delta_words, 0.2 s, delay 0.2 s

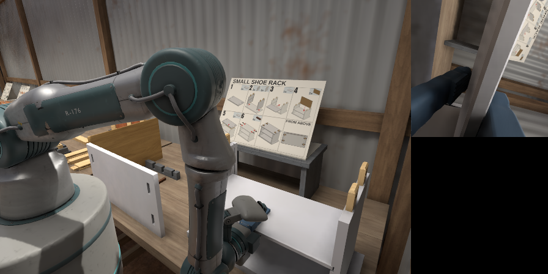R 140 419 552, 65 0 76, 0 -100 0, 15. Base. Camera 1361, -2 33 94, 100 5 0

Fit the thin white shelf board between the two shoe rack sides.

R left 1 up 1 near 1 tipaway 0 open 21 B500500500
